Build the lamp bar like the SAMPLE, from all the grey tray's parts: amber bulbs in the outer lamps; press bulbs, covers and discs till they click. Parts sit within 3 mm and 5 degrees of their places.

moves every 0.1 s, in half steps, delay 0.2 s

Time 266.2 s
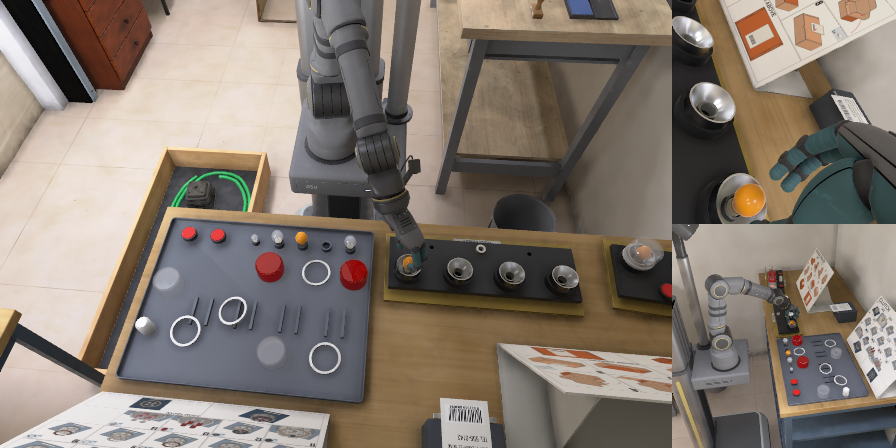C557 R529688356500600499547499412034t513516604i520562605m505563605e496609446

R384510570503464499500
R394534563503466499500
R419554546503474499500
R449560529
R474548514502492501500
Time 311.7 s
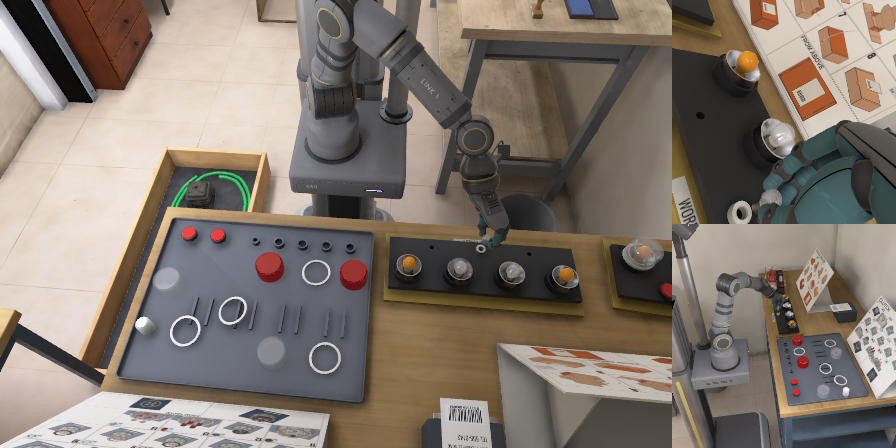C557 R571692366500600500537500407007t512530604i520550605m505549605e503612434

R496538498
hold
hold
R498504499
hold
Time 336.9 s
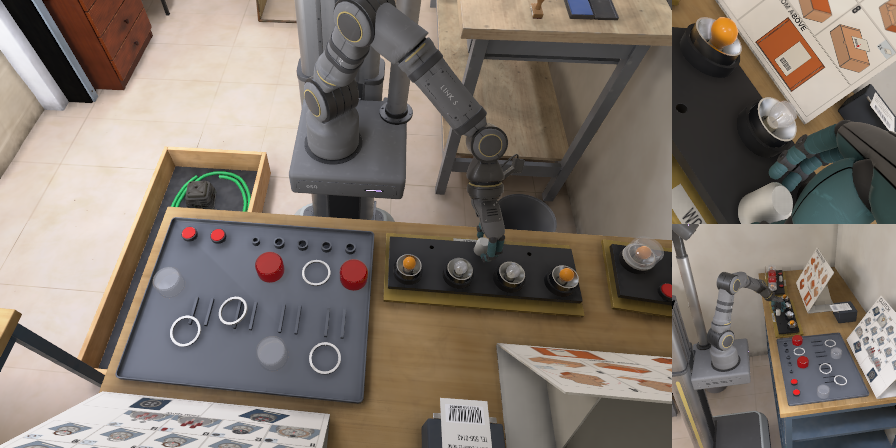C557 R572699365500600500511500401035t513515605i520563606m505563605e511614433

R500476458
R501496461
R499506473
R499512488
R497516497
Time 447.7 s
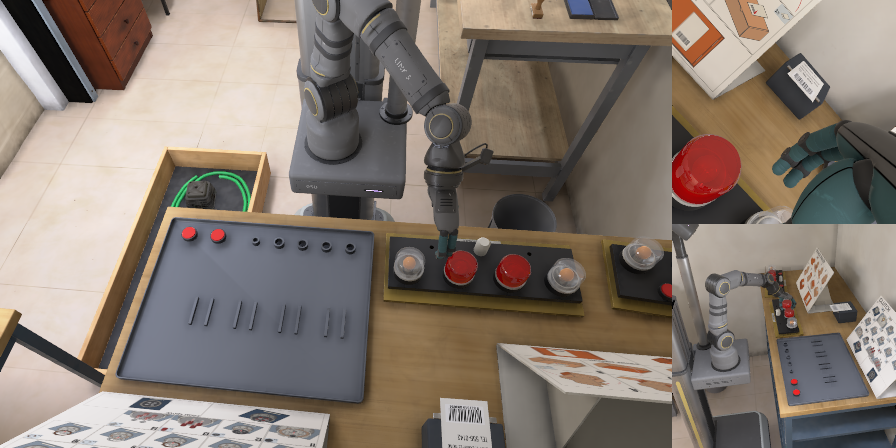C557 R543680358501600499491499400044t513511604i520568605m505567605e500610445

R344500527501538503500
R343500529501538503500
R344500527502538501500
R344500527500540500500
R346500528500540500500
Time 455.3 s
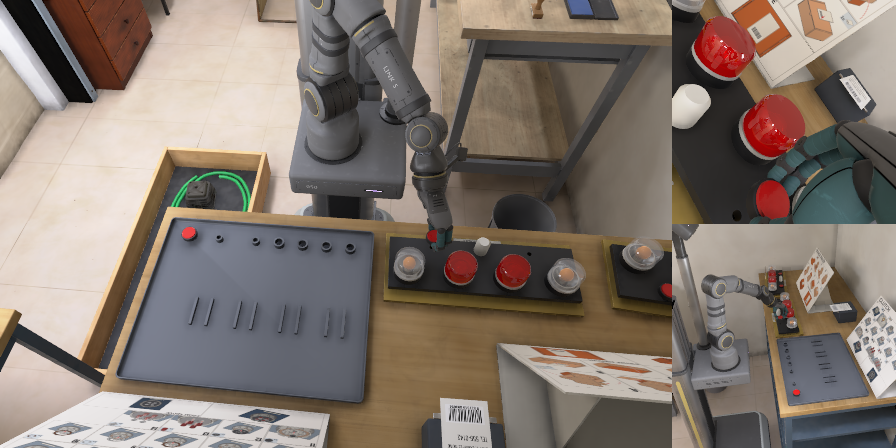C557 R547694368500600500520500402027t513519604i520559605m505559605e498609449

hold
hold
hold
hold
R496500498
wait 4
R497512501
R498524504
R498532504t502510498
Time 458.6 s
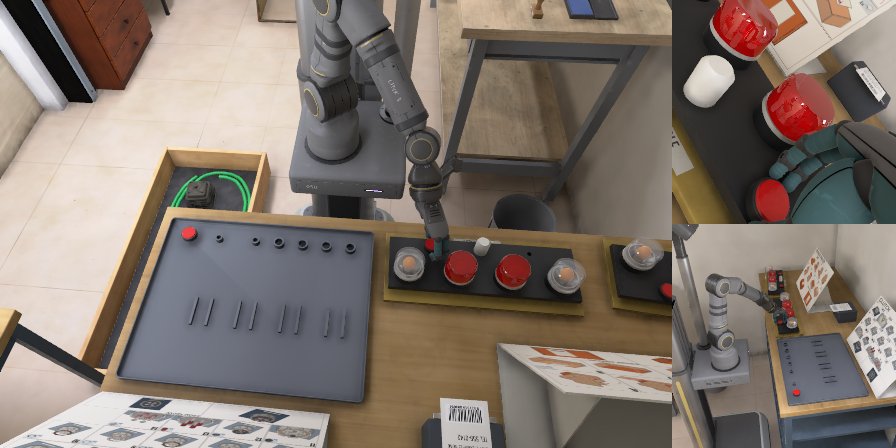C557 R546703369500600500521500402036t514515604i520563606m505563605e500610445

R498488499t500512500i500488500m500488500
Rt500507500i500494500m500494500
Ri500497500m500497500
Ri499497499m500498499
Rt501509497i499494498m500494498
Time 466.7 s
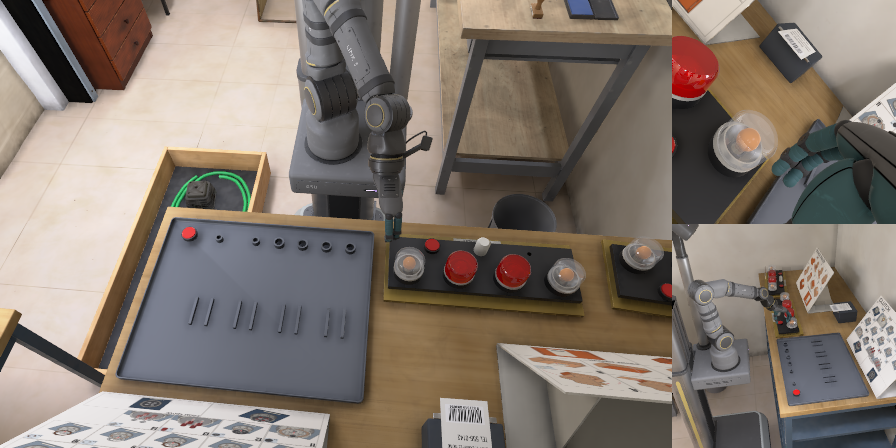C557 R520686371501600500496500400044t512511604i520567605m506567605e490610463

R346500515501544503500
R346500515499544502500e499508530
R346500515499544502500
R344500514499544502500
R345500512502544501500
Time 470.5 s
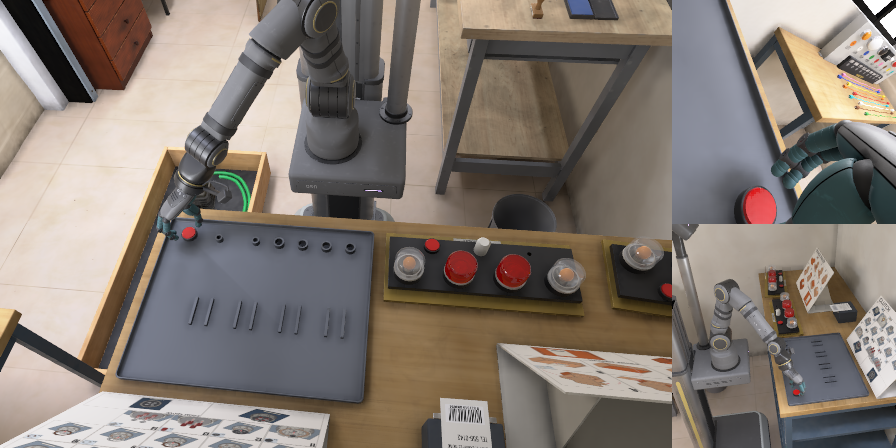C557 R415703381500600500413500452039t512514604i520565605m506565605e487611436

R500506500t500504500i500495500m500495500
Rt500499500i500495500m500495500
Rt500503500i500499500m500499500
Rt501508498i500498499m500498499
Rt501513498i499497499m500497499
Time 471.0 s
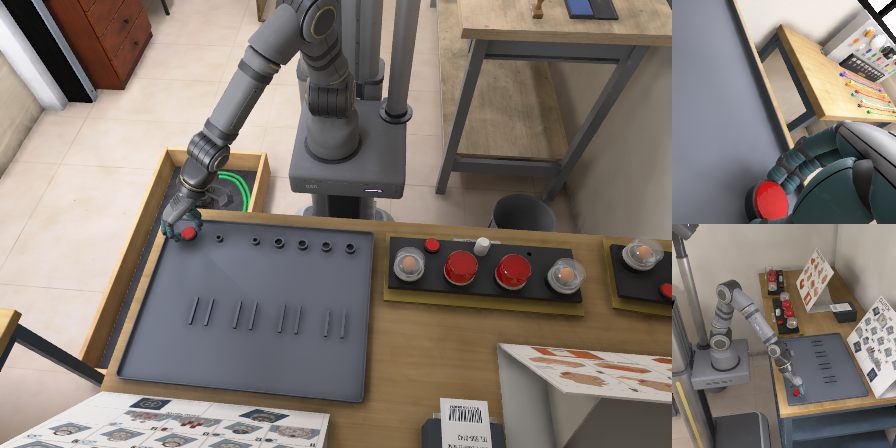C557 R415706381500600500412500452029t512517605i520559606m506559605e486612434

hold
R498496499t501512498i499494499m499495499
R498474499t501511498m499494498
R501442498498498499500
R508404497
R521380497498494499500
R555386495500486500500
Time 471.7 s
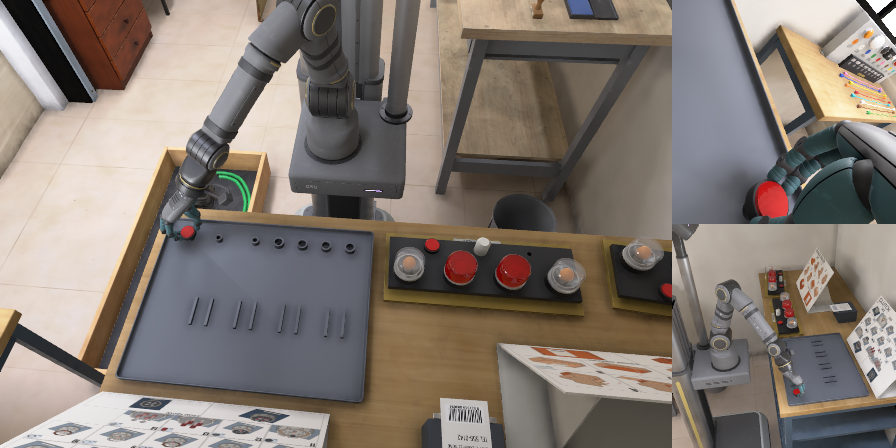C557 R415703381500600500413500451027t513519605i520559605m505559605e487611436

R592410492500476500500
R627444488502468501500e502502620
R645472486502464501500
R654490485502462501500
R657498484500462500500
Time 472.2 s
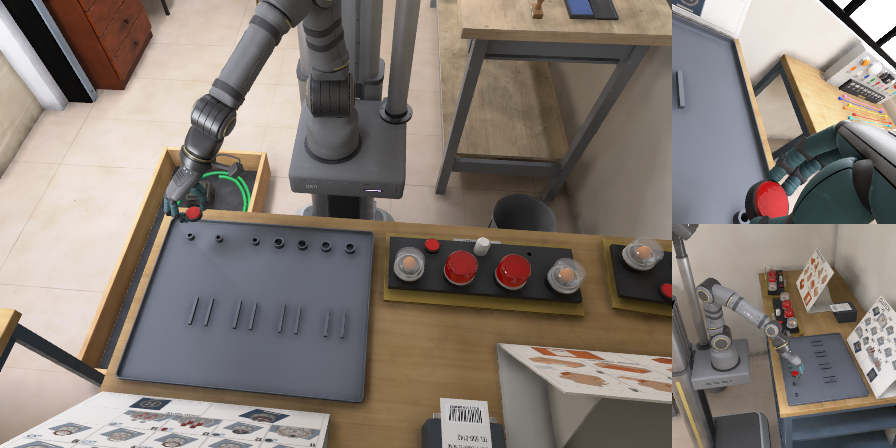C557 R427684379500600499418500443027t513519605i520559605m505559605e489609456

R659500485500460500500
R659500485501460498500
R660502483501460498500
R660502483501460498500
R660502483501460498500
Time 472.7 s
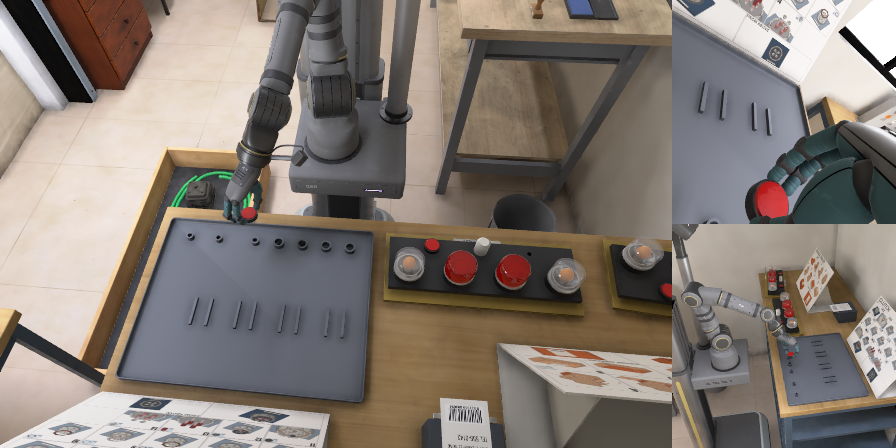C557 R456683377499600500435499424027t513519605i520558605m505559605e489611471

R660502483501460498500e486502498
R660502483501460498500
R660502483502460496500t500511498
R660502483502460496500
R660502483502460496500
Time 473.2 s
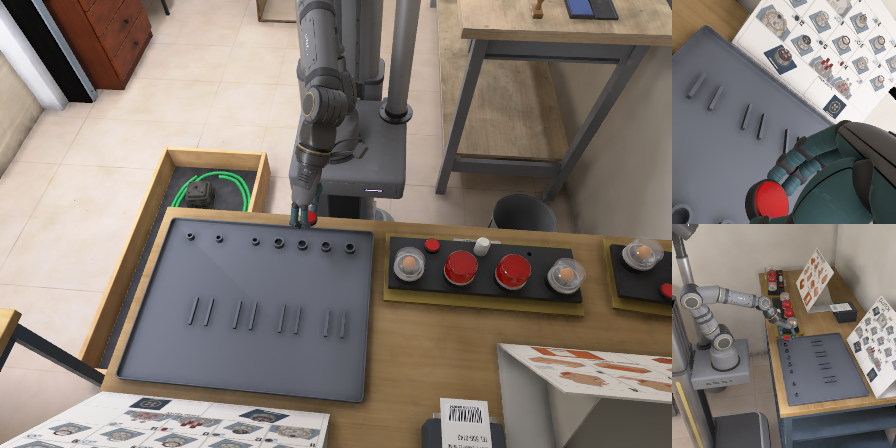C557 R486683374499600500457499410027t513519605i520558605m505559605e488612473

R661502484501460498500
R661502484499460497500
R661502484499460497500
R659502485501460498500
R659502485501460498500
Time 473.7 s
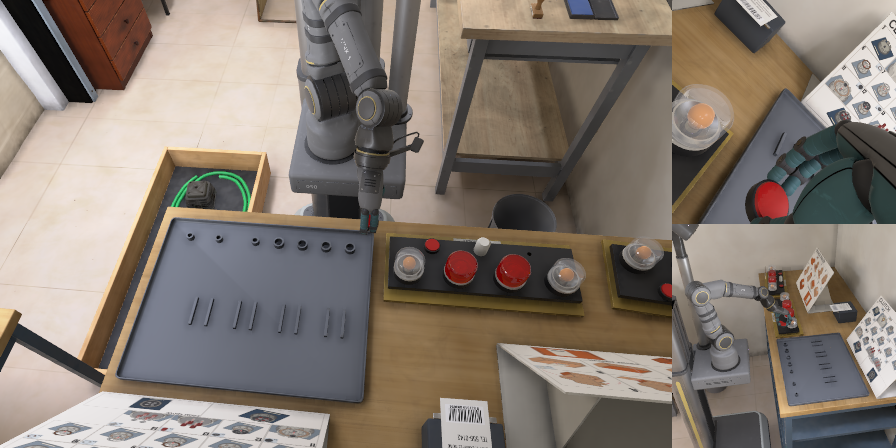C557 R517683371499600500481500402027t512519605i520558605m505559605e489610465

R657500484501460498500
R659500485501460498500
R659500485501460498500
R657500484501460498500
R657500484499460497500
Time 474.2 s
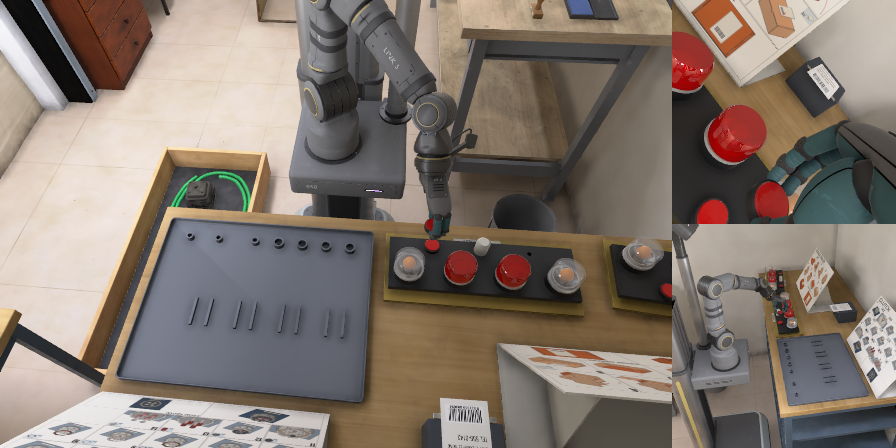C557 R547683368499600500507500400027t512519605i520558605m505559605e497609451

R655500483499460497500
R655504483499460497500
R648522485501462498500
R633542484501466498500
R595562489501476498500
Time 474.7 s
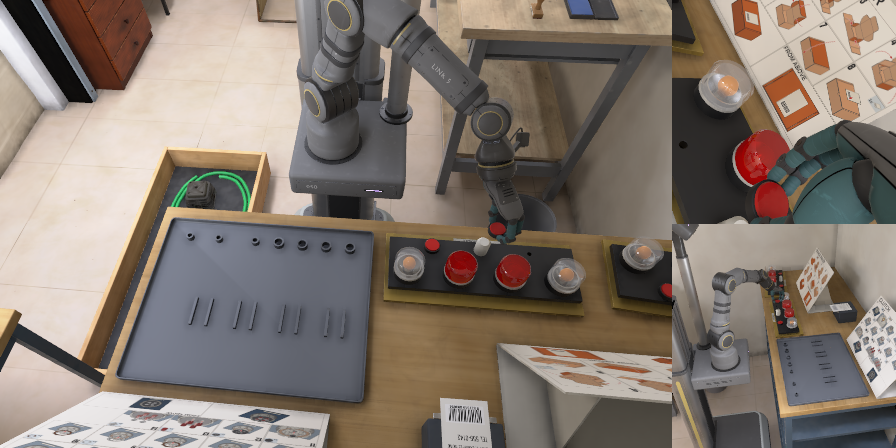C557 R578683365499600500533500406027t512519605i520558605m505559605e508613436

R557568491499484497500
R524554496
hold
hold
hold
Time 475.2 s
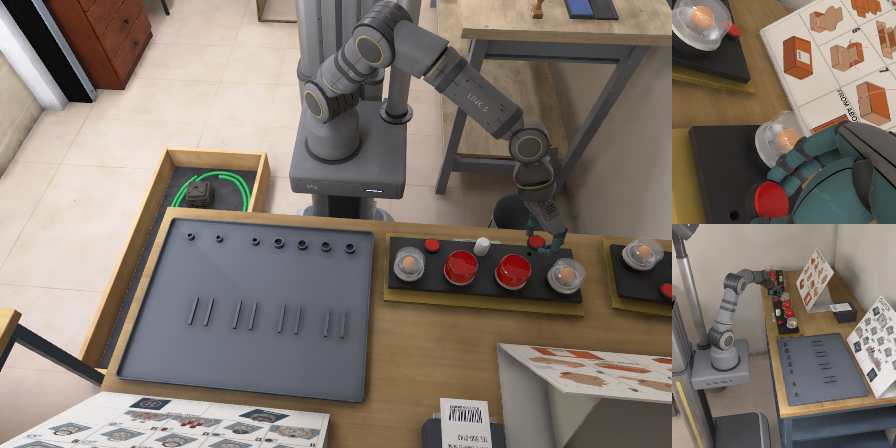C557 R596693363500600501548501412027t512519605i520558605m505559605e519620426

hold
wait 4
R496498500
hold
hold
R498498499
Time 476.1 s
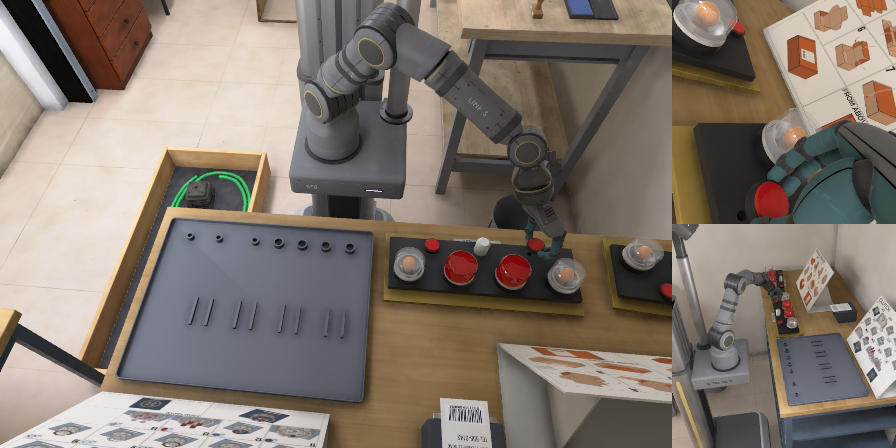C557 R596695363500600500548500413027t512519605i520558605m505559605e520620425

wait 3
R498512499m501495499
R498524499
R498532499
R498532499
R497530501
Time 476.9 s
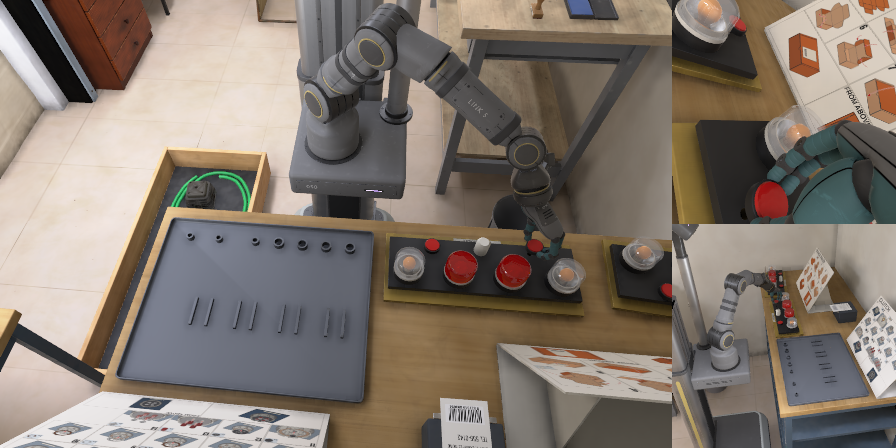C557 R596697363500600500548500413027t512519605i520558605m506559605e520621425

R497526501
hold
hold
R498502499
hold
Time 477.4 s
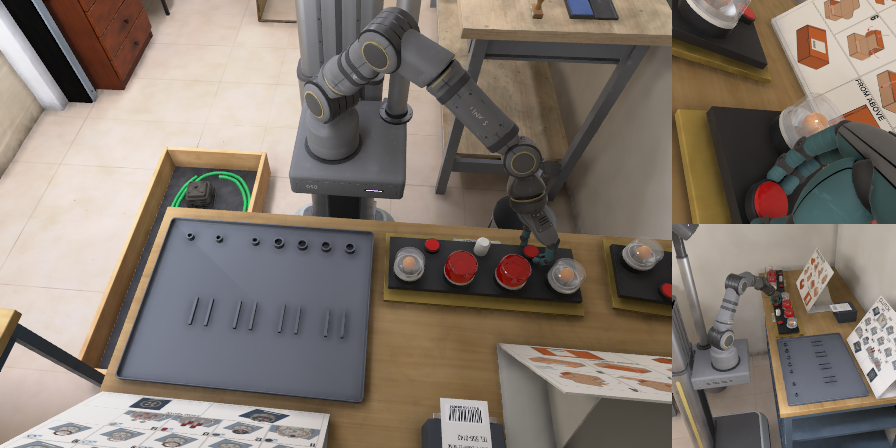C557 R596702363500600500548500413027t512519605i520558605m506559605e522622425

hold
Rt500506499i499497499m500497499
Rt500501500i500499500m500499500
Rt500499500i500501500m500501500
Rt500498500i500502500m500502500
Rt500498500i500503500m500503500
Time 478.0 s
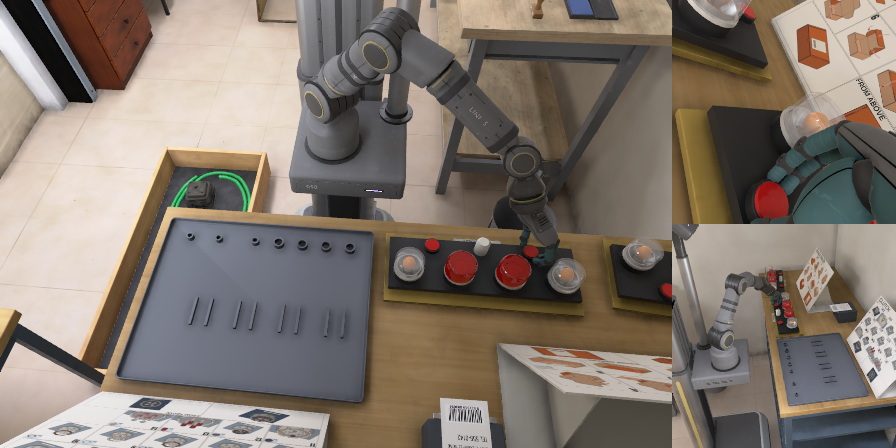C557 R596702363500600500548500413029t512518605i520559605m506559605e522622424

Rt500497500i500503500m500503500
Ri500503500m500503500
Rt501499500
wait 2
R498492499m499500500
R498480499
R498476499499500502500t500507500i500494500m500494500
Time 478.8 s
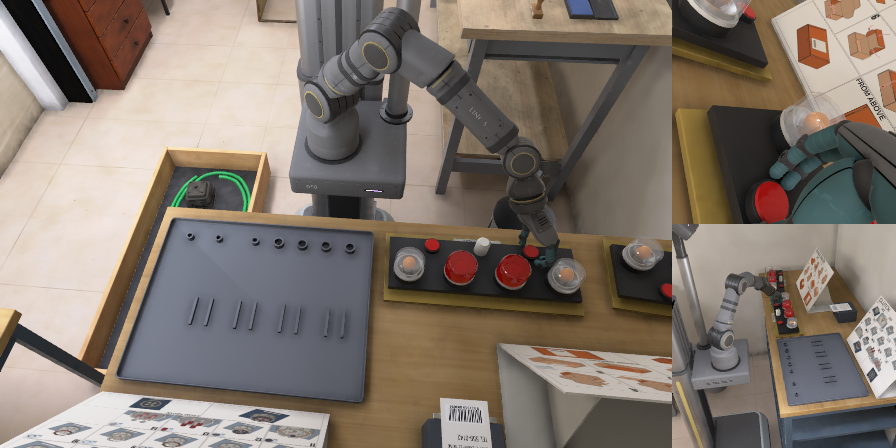C557 R596702363500600500548500413037t512514605i520563605m506564606e522622424

R498480499t500513500i500488500m500488500
R496488498t500513500i500488500m500487500
Rt501512497i499494499m500494498
Rt500502499i500497499m500498499
Rt501506498i499496499m500496499
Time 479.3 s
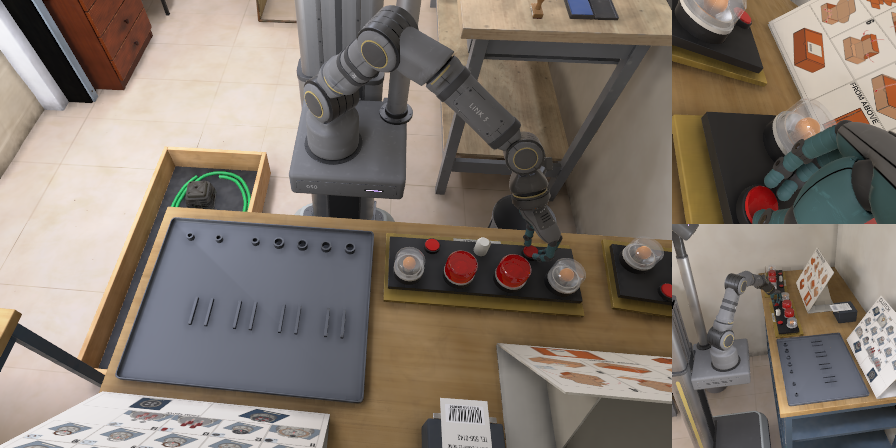C557 R596699363500600500548500413014t513526605i520552606m505553606e521621425

Rt502518493i499489497m499489496
Rt500499500i500501500m500500501
Rt500507498i500496499m500496499
Rt499491503i501504501m501505502
R497502501t499493503m500503501
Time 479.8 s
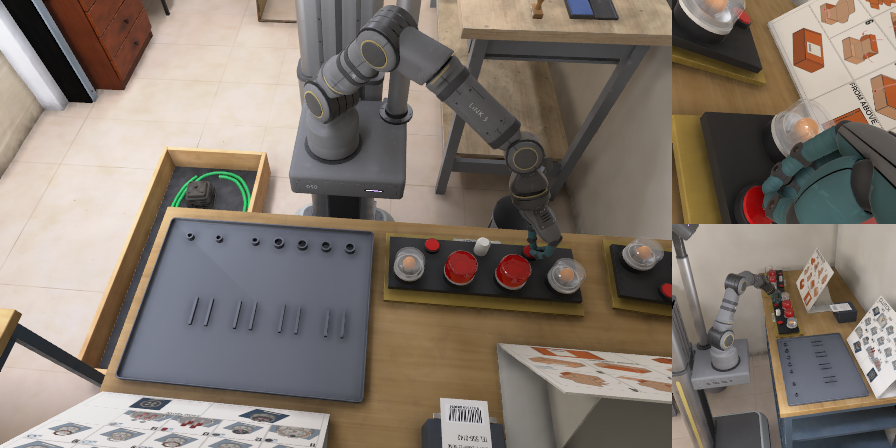C557 R596699363499600500548500413000t514536602i520547604m505547604e521621425

R497506501
R497512501
R498516499
R498518499
R498522499
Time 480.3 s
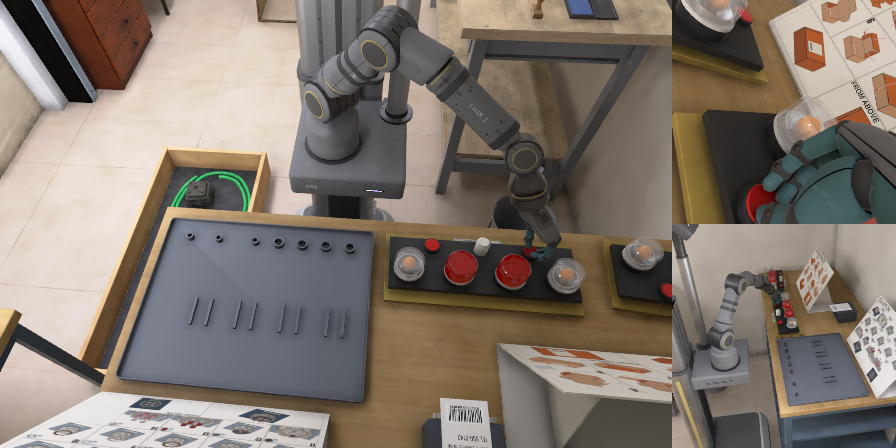C557 R596700363500600500548500413009t512528605i520550605m505550605e521621425

R498528499i500500501
R498536499
R498538499t501501500
Ri500501501
hold
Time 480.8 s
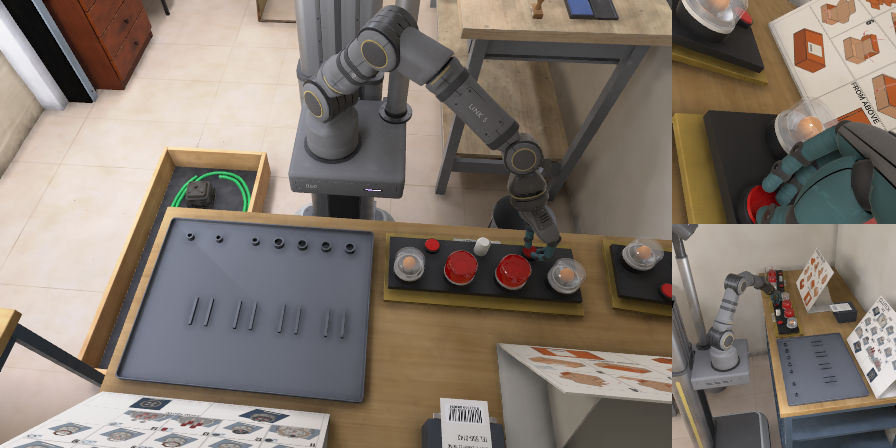C557 R596700363500600499549499413009t512528604i520549605m505550605e522622425

Rt502501500
R496538498t503501500i500502500
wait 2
R496520498t504501500
R497506497
R497498497
R497494497t504497501i500506501m500503501
Rt504490500i500513500m500510500
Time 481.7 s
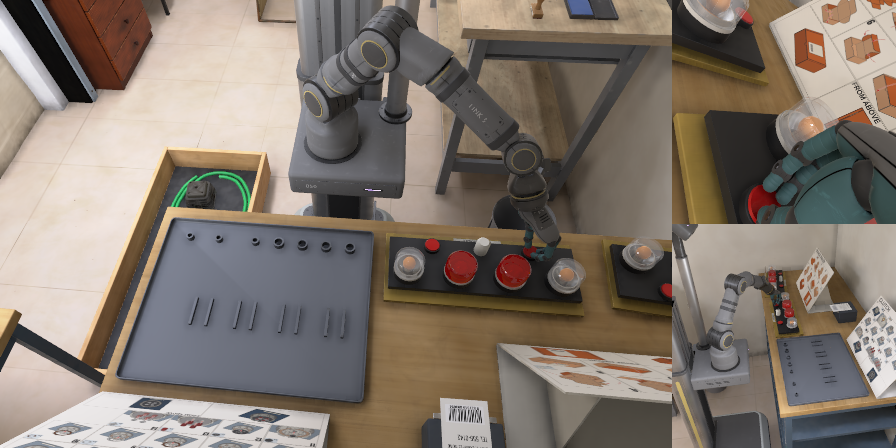C557 R596700364500600500549500413010t511528604i520550605m505551605e521622425

Rt502483500i500520500m500514500
R498494499t499488500i500512500
Rt497493500i500504500
hold
Rt498500500i500498500
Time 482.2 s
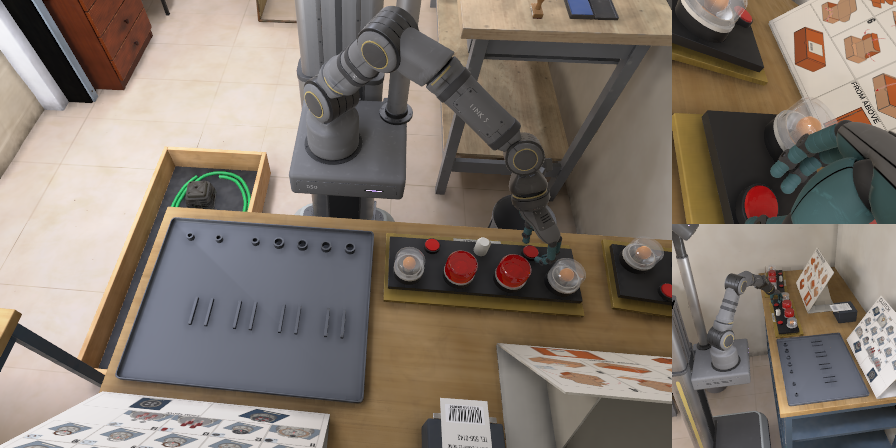C557 R596700363499600500548500413037t515515605i520567605m505563605e521622425

hold
R498502499
R498514499
R498526499t500503500i500497500m500497500
R498526499t500505500i500495500m500495500
Rt500505500i500495500m500495500
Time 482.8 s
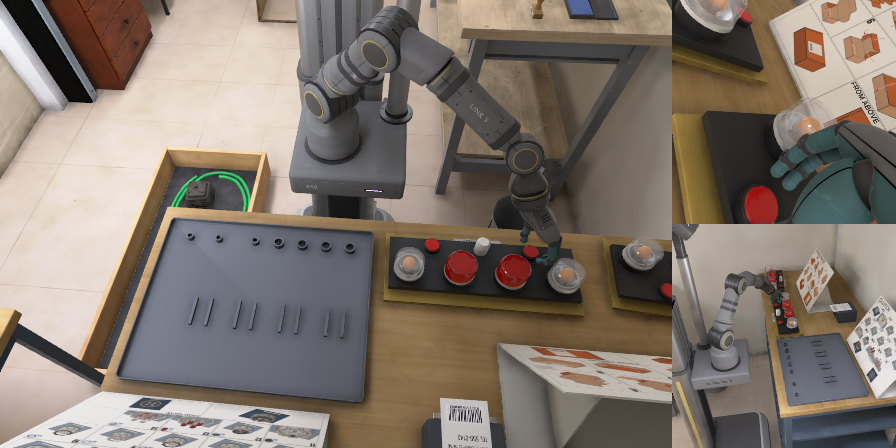C557 R596700363499600500548500413039t512514605i520565605m505565605e521622425

Rt500505500i500495500m500495500
Rt500499500i500494500m500495500
Rt500499500i500494500m500495500
Rt500505499i500499499m500499499
Rt501511498i500498499m500499499
